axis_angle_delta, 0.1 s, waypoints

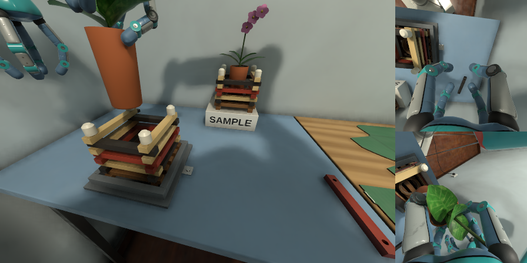R 403 -23 279, -37 64 -67, 37 76 53, 45, tips 0 -46 123, 6 0 116, 0 13 120, -45 0 123. L 541 102 205, 0 0 -100, -20 98 0, 44, tips 0 29 124, 28 0 123, 0 -28 123, -28 0 123. Base. Head -27 33. Camera 156 -41 244, 74 -39 -54, -46 -89 0

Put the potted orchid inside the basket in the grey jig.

right position: -0.2 0.1 -1.3; rotation: -0.88 -0.47 0.00 5.0; gripper: 2.9; thumb: 0.0 1.3 -0.2; index: 0.0 0.0 -0.1; middle: -0.4 -0.1 0.0; ring: 2.1 -0.8 -0.4
left position: 0.0 0.1 0.0; rotation: -0.71 -0.27 -0.65 0.5; thumb: 0.0 -0.1 -0.1; index: 0.1 0.0 -0.1; middle: 0.0 0.0 0.0; ring: 0.0 0.0 0.0
head: 0.8 0.0
